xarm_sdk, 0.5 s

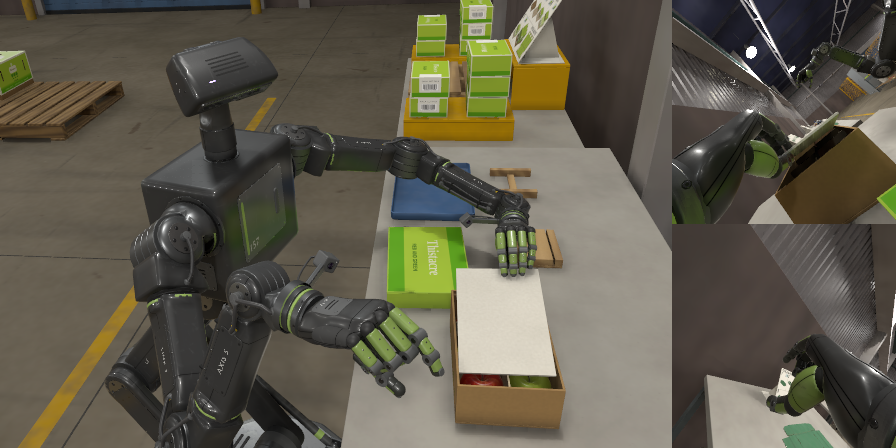R 531 -400 1188, 74 -16 -65, 63 -14 76, 38, tips 15 10 125, 15 83 125, 6 44 75, -10 40 66, -21 39 59. L 556 148 979, 23 -82 -53, 0 54 -84, 0, tips 16 -39 124, 21 -55 124, 4 -53 123, -12 -51 121, -27 -54 110. Base. Camera 683 -902 1693, -37 78 -50, 92 40 -5
right.set_servo_cartesian([531.0, -399.6, 1188.1, 130.5, -0.3, 77.9])
right.set_gripper_position(338)
right.move_thumb(15.1, 10.2, 124.7)
right.move_index(15.1, 83.2, 125.5)
right.move_middle(6.0, 43.5, 74.5)
right.move_ring(-9.7, 40.2, 65.8)
right.move_little(-21.2, 39.2, 59.4)
left.set_servo_cartesian([555.6, 148.2, 979.5, -122.2, 7.2, -168.7])
left.set_gripper_position(4)
left.move_thumb(15.6, -38.6, 124.0)
left.move_index(21.4, -54.7, 124.4)
left.move_middle(4.1, -53.4, 122.5)
left.move_ring(-12.1, -50.8, 120.5)
left.move_little(-27.1, -54.3, 109.6)
base.move(0.0, 0.0, 0.0)

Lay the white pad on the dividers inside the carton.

right.set_servo_cartesian([530.9, -399.7, 1188.1, 130.5, -0.2, 77.9])
right.set_gripper_position(335)
right.move_thumb(15.1, 10.3, 124.7)
right.move_index(15.1, 83.1, 125.5)
right.move_middle(6.1, 43.5, 74.6)
right.move_ring(-9.8, 40.1, 65.5)
right.move_little(-20.9, 39.2, 59.4)
left.set_servo_cartesian([554.2, 152.5, 943.7, -122.3, 7.2, -168.8])
left.set_gripper_position(0)
left.move_thumb(14.6, -51.6, 119.0)
left.move_index(20.1, -45.8, 120.8)
left.move_middle(4.1, -49.4, 120.5)
left.move_ring(-12.0, -51.2, 120.3)
left.move_little(-27.0, -54.3, 109.7)
base.move(0.0, -0.1, 0.0)
